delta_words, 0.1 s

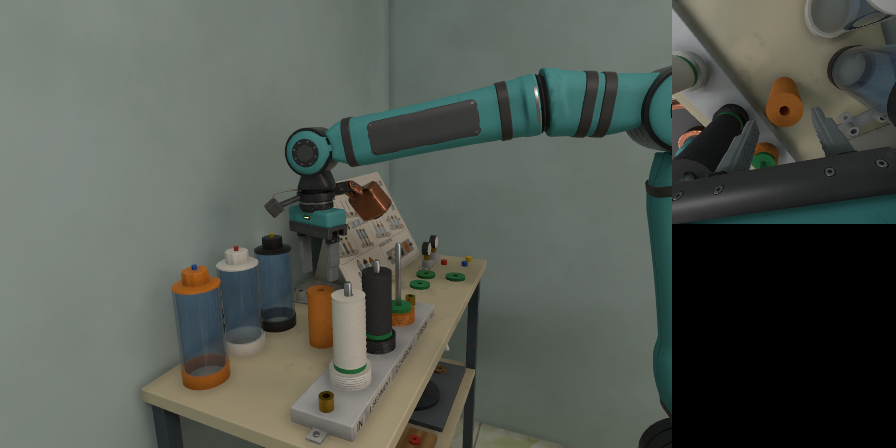R -41 270 775, 0 100 0, -69 0 72, 63. Camera 421, -1 23 97, 100 3 0

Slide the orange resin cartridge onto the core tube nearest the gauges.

R down 11 away 1 tipaway 0
